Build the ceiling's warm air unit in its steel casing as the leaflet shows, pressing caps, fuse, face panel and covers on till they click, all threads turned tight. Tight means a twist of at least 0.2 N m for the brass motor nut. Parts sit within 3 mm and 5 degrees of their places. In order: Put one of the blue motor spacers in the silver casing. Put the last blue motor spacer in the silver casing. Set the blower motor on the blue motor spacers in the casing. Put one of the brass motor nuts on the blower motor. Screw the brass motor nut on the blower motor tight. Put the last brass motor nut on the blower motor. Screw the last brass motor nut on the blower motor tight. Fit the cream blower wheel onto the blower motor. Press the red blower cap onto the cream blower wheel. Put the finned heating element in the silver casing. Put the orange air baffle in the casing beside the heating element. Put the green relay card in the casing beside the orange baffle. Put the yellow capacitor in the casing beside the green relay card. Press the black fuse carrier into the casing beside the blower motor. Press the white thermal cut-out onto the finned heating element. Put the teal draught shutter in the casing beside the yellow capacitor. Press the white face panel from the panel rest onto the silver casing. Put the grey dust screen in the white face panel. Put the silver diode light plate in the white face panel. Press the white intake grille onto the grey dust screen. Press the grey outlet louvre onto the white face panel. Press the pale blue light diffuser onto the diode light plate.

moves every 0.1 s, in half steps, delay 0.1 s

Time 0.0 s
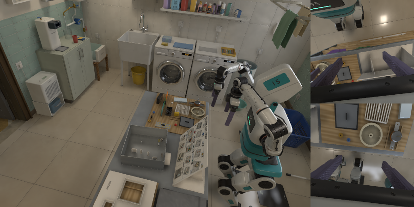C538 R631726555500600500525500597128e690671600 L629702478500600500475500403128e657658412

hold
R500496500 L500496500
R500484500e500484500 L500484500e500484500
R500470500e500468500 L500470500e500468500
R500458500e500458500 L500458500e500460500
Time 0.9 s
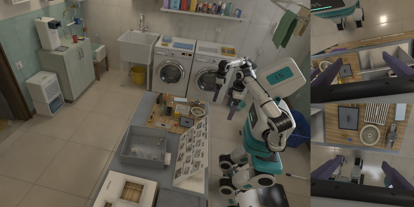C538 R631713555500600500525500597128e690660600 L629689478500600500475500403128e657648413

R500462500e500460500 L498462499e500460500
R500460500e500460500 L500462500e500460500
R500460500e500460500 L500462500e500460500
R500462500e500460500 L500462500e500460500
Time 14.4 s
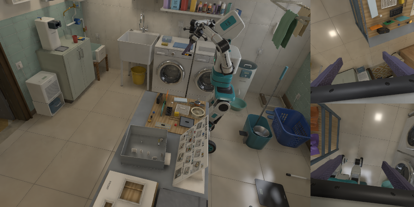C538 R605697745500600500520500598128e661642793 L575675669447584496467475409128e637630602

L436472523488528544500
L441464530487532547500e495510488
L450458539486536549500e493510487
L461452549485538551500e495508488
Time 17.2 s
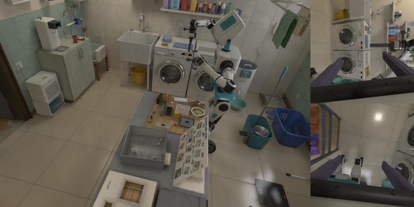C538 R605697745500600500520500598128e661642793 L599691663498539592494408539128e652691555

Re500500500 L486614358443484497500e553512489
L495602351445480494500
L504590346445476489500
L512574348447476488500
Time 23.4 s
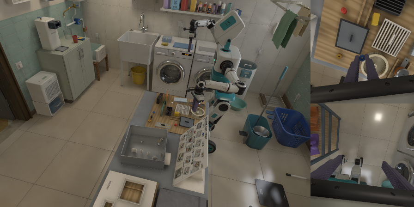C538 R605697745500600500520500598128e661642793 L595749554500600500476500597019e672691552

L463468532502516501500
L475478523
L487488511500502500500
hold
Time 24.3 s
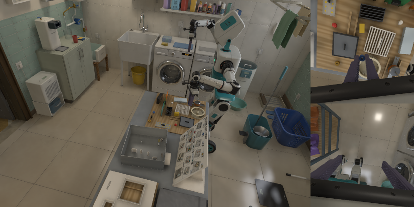C538 R605697745500600500520500598128e661642793 L588743561500600500486500599019e660691553

B514500499
B520500499
B526500499
L500500500 B532500499
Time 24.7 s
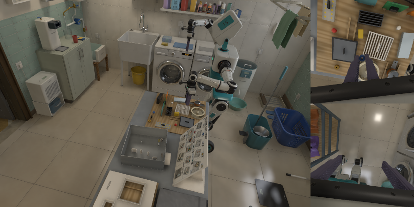C538 R598697747500600500520500598128e656642795 L581743562500600500487500599019e655691554

B537500498
B542500498
B546500498
B550500498
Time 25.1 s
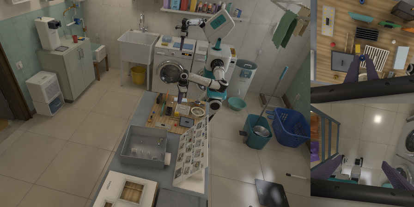C538 R582697751500600500521500598128e641642798 L564743566500600500487500599019e639691558

B555500498
B559500498
B562500498
B564500497
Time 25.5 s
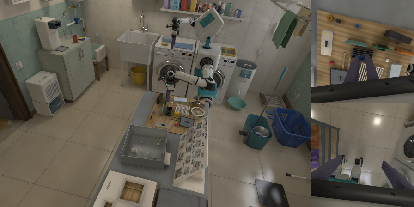C538 R558697757500600500521500598128e618642803 L538743572500600500488500599019e615691563

B567500497
B569499497
B571499498
B572500497
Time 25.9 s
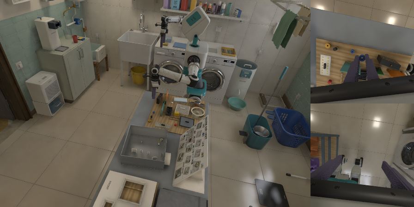C538 R525697765500600500522500597128e583642812 L504743581500600500489500599019e577691572

B573500497
B573500497
B572500497
B572500497
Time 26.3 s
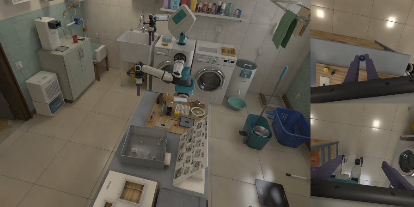C538 R498697772500600500523500597128e560642817 L476743588500600500490500599019e552691577

B571500497
B569500498
B566500498
B563500497
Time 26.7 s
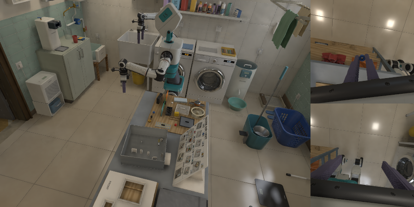C538 R468697780500600500524500597128e530642825 L445743596500600500490500600019e521691585

B560500497
L500500500 B557500498
B554499498
B550499498
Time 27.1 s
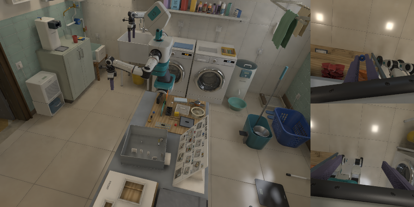C538 R444697787500600500525500597128e505642832 L418743604500600500491500600019e494691592

B545500498
B539500498
B534500499
B529500499
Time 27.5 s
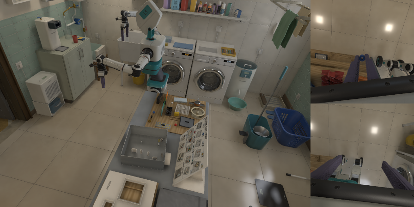C538 R425697792500600500525500597128e486642837 L399743609500600500492500600019e473691597

B524500499
B518500499
B512500500
B507500500
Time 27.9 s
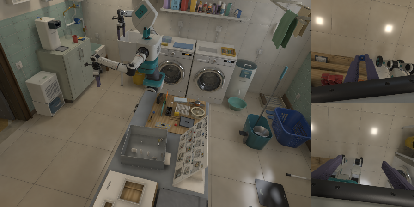C538 R416697795500600500525500597128e475642840 L389743612500600500492500600019e461691600

B503500501
B503500506
B505500513
B509500519
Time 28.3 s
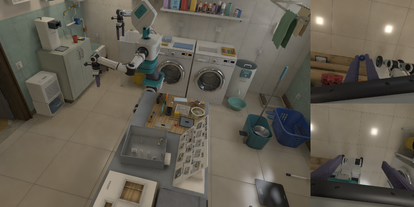C538 R414697794500600500524500597128e473642840 L389743611500600500491500600019e461691600

B513501525
R498500499 L501500498 B516501532
B518501539
B521500544
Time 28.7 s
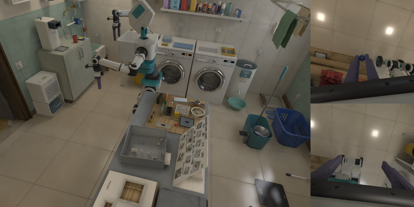C538 R401697786500600500514500599128e455641837 L396743601500600500481500598019e469691598

B523501549
B526501555
L501502498 B528502560
R499500497 B530502564
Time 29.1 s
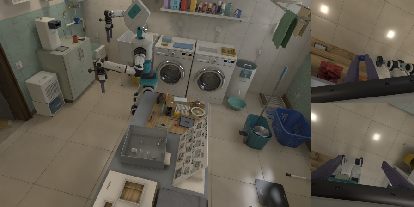C538 R385697773500600500500500600128e434641832 L406743589500600500467500594019e477691596

B532502568
B534502572
L500500500500498500500 B535502575
B536503577
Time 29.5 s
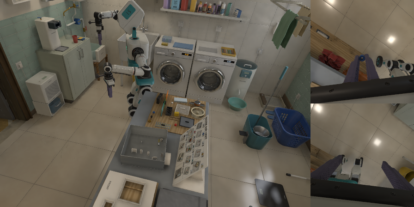C538 R365697748500600500479500598128e401641818 L424743573500600500447500585019e492691595

B537503580
B538503582
B539503583
B540503583
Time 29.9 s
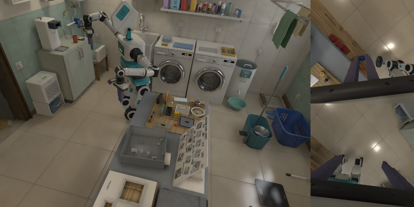C538 R348697715500600500455500590128e367641792 L449743560500600500428500569019e509691599

B539503583
B539503583
B538503583
B538503581
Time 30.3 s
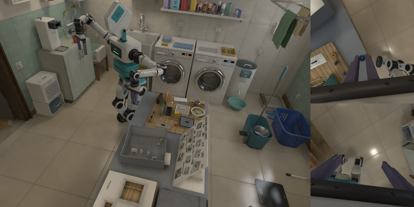C538 R340697674500600500432500573128e333641747 L481743553500600500411500546019e530691609

B537502579
B536502576
B534502573
B533502570
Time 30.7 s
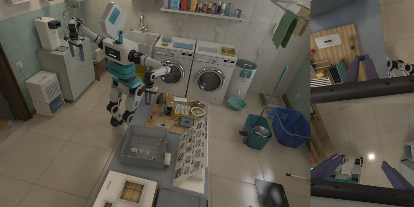C538 R342697639500600500417500555128e319641709 L507743555500600500403500524019e542691620

B531502566
B529502562
B527502557
B524501552
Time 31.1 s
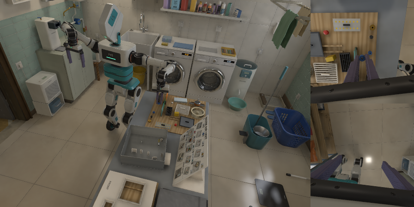C538 R349697614500600500408500540128e314641683 L526743560500600500400500507019e548691629

B522501546
R499500502 B519501541
L498500499 B516500535
B513500529
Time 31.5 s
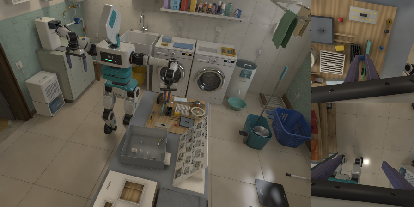C538 R359697594500600500403500526128e314641653 L542743567500600500400499492019e554691640

B511500522
B508500516
R499500502 L499500497500502500500 B504500509
B503500503
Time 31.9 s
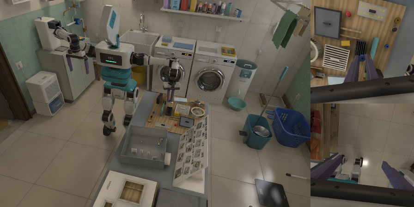C538 R362697588500600500402500521128e315641645 L546743569500600500401500487019e555691642

B511500500
B525500500
B539500500
B550500500
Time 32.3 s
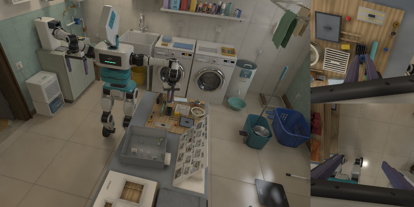C538 R361696581500600499402500521128e313642640 L545742563500600499401499487019e554691638

B556500500
B557500500
B553500499
B545500499
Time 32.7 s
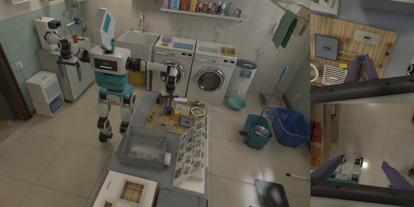C538 R356697557500600500402500521128e308642617 L540743538500600500401500487019e549691615

B533500500
B519500500
hold
hold
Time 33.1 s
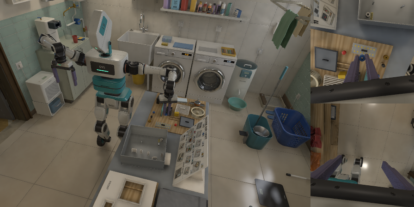C538 R353697544500600500402500521128e305642602 L537743525500600500401500487019e545691599

hold
hold
hold
hold
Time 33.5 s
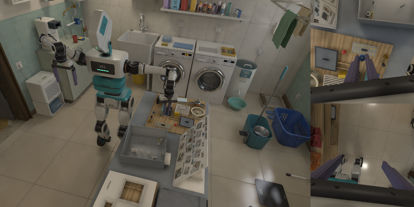C538 R353697545500600500402500521128e305642602 L537743526500600500401500487019e546691600

hold
L496502482
L489504460501502498500
L482504434501508498500
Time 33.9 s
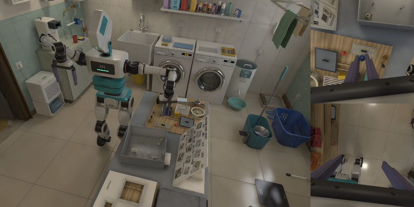C538 R353697545500600500402500521128e305642602 L536743524499600500401499488019e545691598

L477506414500512500500
L475508401500516500500
L472508398498520499500
L473510400496520498500
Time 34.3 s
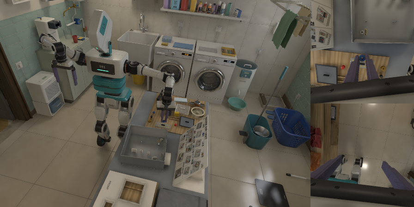C538 R353697545500600500402500521128e305642602 L531744505499600502400499498019e539693580

L477516407496518498500
L480524417496514498500
L482532430498510499500
L487540443498506499500
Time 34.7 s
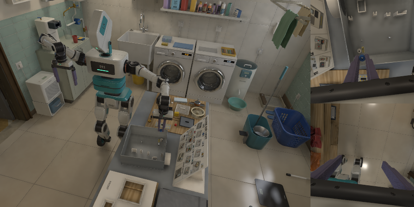C538 R353697545500600500402500521128e305642602 L526749486499600501400499510019e527694561

L491548457
L496556473496502498500
L498558486
L501550494
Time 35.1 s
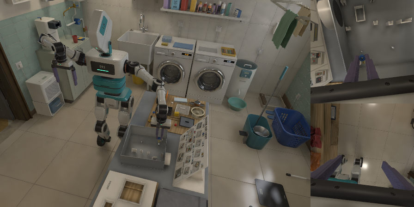C538 R353697545500600500402500521128e305642602 L524761478500600500401500512019e518698552

L501538498500500500500
L500520500
hold
hold
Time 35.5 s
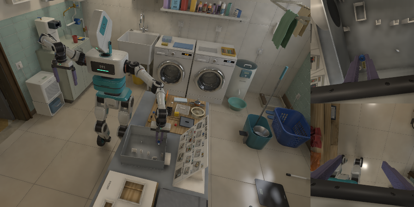C538 R353697545500600500402500521128e305642602 L524767477500600500401500512019e517700552

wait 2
L500502500
L500508500
L501512498
L501512498
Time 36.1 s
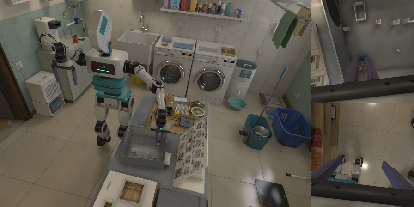C538 R353697545500600500402500521128e305642602 L524768477500600500401500512019e517700552

L500512500
L500510500
L500512500
L500512500
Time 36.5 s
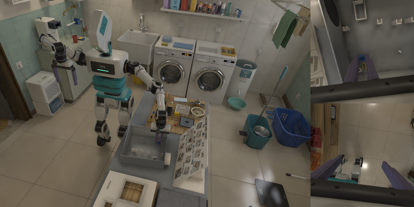C538 R353697545500600500402500521128e305642602 L524770477500600500401500512019e517701552

L500510500
L500510500
L500512500
L500512500
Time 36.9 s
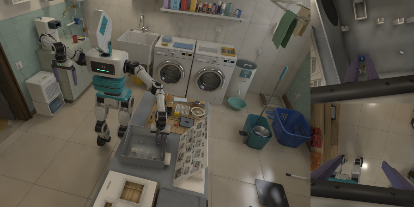C538 R353697545500600500402500521128e305642602 L524773477500600500401500512019e517702552

L500512500
L500510500
L500510500
L500508500
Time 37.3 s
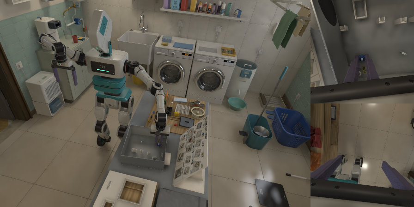C538 R353697545500600500402500521128e305642602 L524775477500600500401500512019e516703552

L500502500
hold
hold
R484504501 L500500500500500500520
R465508502500504500500 L500498500
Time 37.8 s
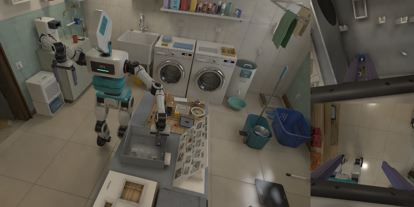C538 R353697545500600500402500521128e305642602 L524775477500600500401500512019e516703552

R444514503500512500500 L500484500
R428518503500520500500 L500464500
R416522506500532500500e461520536 L500440500
R409522506500544500500e464518540 L500422500
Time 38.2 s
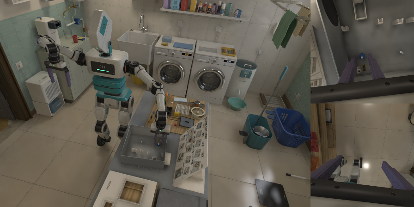C538 R339700546500600500405500532128e298646606 L524770477500600500401500512039e517702552

R406522507500554500500e464522538 L500418504
R404524506501558503500e468524535 L498424512
R404524506501558503500e472524533 L497438532e533474528
R405522505500556500500e473524531 L495452552
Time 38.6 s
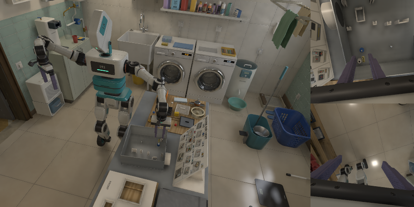C538 R316706547500600500430500572128e289652616 L524751481500600500401500512039e522694555

R407522505500550500500e476524528 L493468573502504501500
R410522505499542502500e481522524 L490482587502506501500
R423520505501530503500 L489496598502508501500
R436516505501518503500 L489504603501510503500
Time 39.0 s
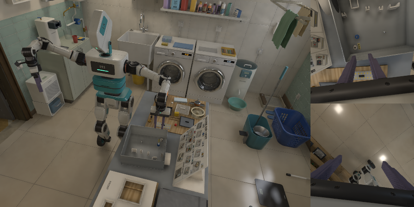C538 R298710548501600500455500589128e285656621 L523747496501600500401501515039e532693567

R453512505499508502500e484526505 L488510604503510504500
R468508501499504502500e487522502 L488512604504510502500
R482504500 L487514602504512502500
R496500500 L489514603503514504500
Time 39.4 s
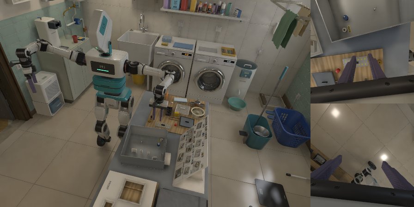C538 R289713549500600500461500592128e282661622 L520748518501600499403501523039e542692587

L489512603501512503500
L488512604502512501500
L487516604502510501500e505494593
L487518602503510504500e497492596
